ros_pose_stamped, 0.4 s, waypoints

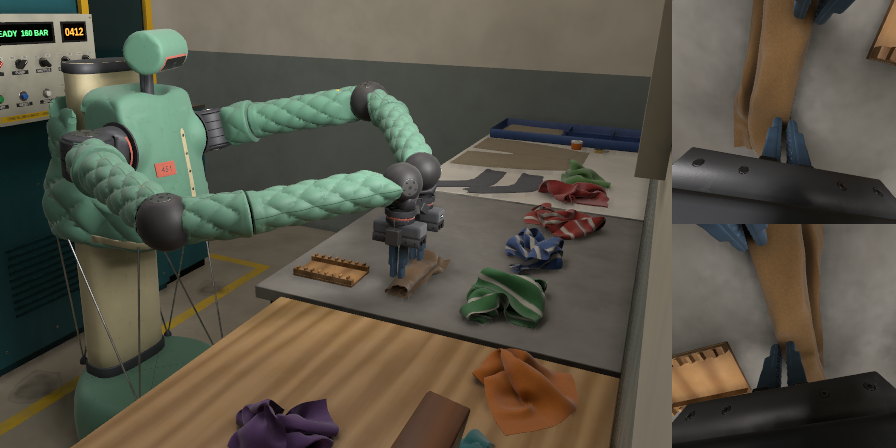R 931 -116 829, 0 0 -100, 100 3 0, 9. L 923 10 828, 0 0 -100, -100 -4 0, 8. Base. Camera 1478 -1346 1393, -47 82 -32, 86 51 2
right_pose: {position: {x: 0.9315, y: -0.1159, z: 0.8286}, orientation: {x: -0.695, y: -0.719, z: -0.001, w: 0.002}}
right_gripper: {position: 0.0086}
left_pose: {position: {x: 0.9233, y: 0.0095, z: 0.8280}, orientation: {x: -0.721, y: 0.693, z: 0.003, w: 0.000}}
left_gripper: {position: 0.0082}
base: {forward: 0.0000, left: 0.0000, turn_left: 0.000}

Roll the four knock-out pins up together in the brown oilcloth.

right_pose: {position: {x: 0.9312, y: -0.1159, z: 0.8257}, orientation: {x: -0.695, y: -0.719, z: 0.000, w: 0.001}}
right_gripper: {position: 0.0093}
left_pose: {position: {x: 0.9231, y: 0.0096, z: 0.8253}, orientation: {x: -0.720, y: 0.693, z: 0.003, w: 0.000}}
left_gripper: {position: 0.0091}
